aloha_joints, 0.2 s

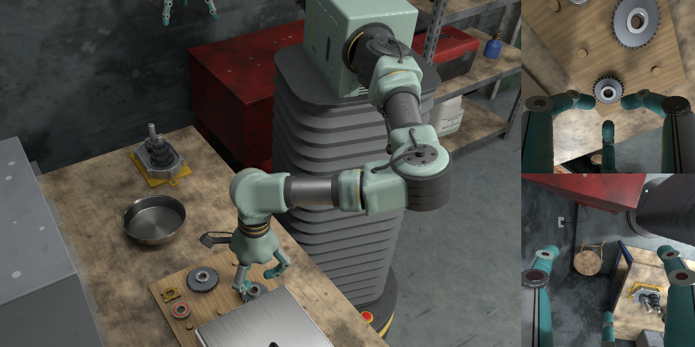R joints -22 128 27 116 -85 90 101, 388 -349 1187, 0 0 -100, 0 100 0, 142, tips 0 -82 147, 71 41 147, -71 41 147. L joints 97 78 -110 106 -119 91 -72, 400 470 969, 0 0 -100, 29 -96 0, 38, tips 0 27 133, 24 -13 133, -23 -13 133. Torso joints 446. Base. Camera 565 1104 1812, -20 -73 -65, -97 26 1
[1.693, 1.364, -1.927, 1.846, -2.083, 1.591, -1.263, 0.27, 0.000, 0.027, 0.133, 0.024, -0.013, 0.133, -0.023, -0.013, 0.133, -0.379, 2.229, 0.467, 2.023, -1.478, 1.568, 1.769, 1.00, 0.000, -0.082, 0.147, 0.071, 0.041, 0.147, -0.071, 0.041, 0.147, 0.446, 0.000, 0.000, 0.000]

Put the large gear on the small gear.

[1.658, 1.356, -1.933, 1.837, -2.080, 1.543, -1.241, 0.27, 0.000, 0.027, 0.133, 0.024, -0.013, 0.132, -0.024, -0.014, 0.132, -0.380, 2.230, 0.467, 2.023, -1.478, 1.568, 1.769, 1.00, 0.000, -0.082, 0.147, 0.071, 0.041, 0.147, -0.071, 0.041, 0.147, 0.446, 0.000, 0.000, 0.000]
